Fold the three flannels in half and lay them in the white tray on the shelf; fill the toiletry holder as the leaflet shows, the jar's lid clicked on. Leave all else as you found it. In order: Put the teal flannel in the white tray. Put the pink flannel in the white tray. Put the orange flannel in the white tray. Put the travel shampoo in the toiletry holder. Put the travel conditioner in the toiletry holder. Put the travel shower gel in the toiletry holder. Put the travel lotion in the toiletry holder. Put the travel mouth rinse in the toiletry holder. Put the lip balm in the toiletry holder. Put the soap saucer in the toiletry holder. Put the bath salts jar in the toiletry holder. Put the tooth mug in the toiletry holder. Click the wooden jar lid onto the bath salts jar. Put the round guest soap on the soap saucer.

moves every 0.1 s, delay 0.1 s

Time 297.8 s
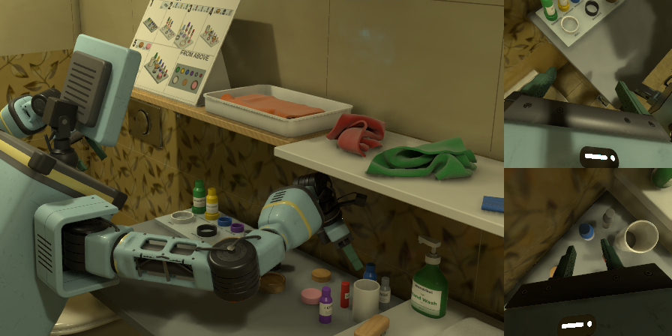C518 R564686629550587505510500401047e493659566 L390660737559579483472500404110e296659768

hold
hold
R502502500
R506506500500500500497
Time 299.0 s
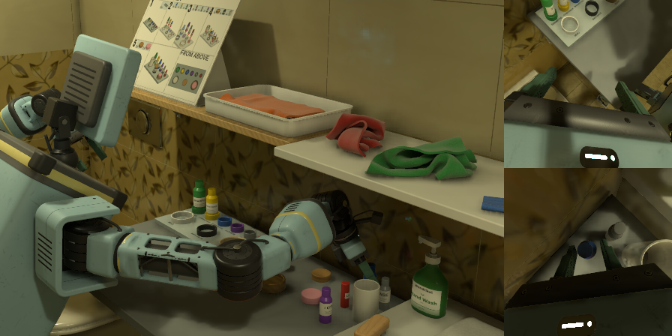C518 R574698630550587504510500400044e495662572 L390660737559579483472500404110e296659768

R505508500
R503505500
hold
hold
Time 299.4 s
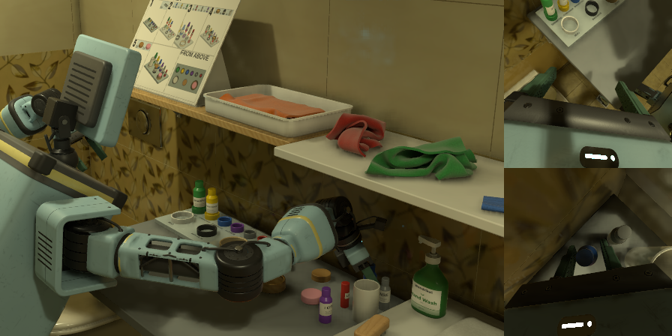C518 R576701630550587504509500400044e495663573 L390660737559579483472500404110e296659768

R500500500
hold
R500500500500500500494
hold
R500500500500500500494
R500500500500500500494
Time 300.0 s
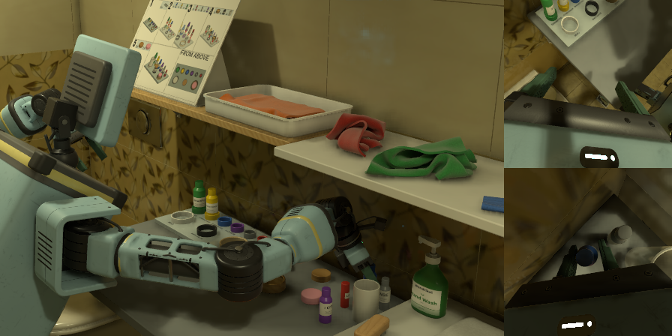C518 R576701631550587504509500400038e495663573 L390660737559579483472500404110e296659768

R500500500500500500494
R500500500500500500494
hold
R500500500500500500494
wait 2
R500497500
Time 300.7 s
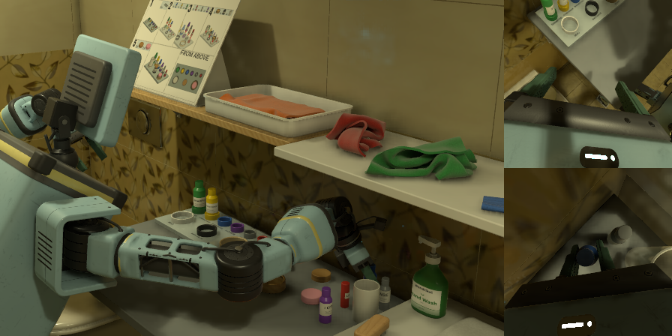C518 R576701631550587504509500400031e495663573 L390660737559579483472500404110e296659768

R500494501
R499489502
R498485502
R495483505500499500500
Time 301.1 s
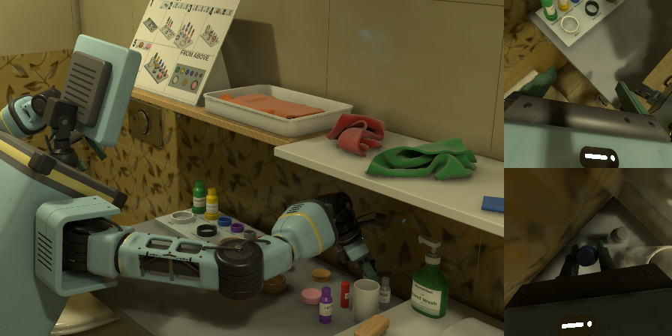C518 R575698631550587504509500400031e495662573 L390660737559579483472500404110e296659768

R491484509500497500500
R486487514500496500500
R482489518500495500500
R478491523500494500500
